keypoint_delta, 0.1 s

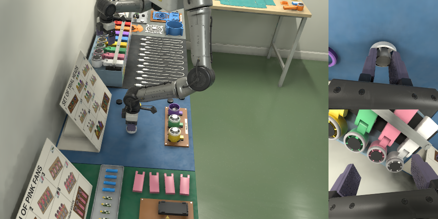R -231 935 1691, -5 100 6, 67 7 -74, 94. L -53 1148 1241, 0 100 0, -1 0 -100, 25. Base. Camera 1182, 6 64 77, 100 -9 0

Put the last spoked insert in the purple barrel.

R500500500 L509467505500500526499500475 B500500500
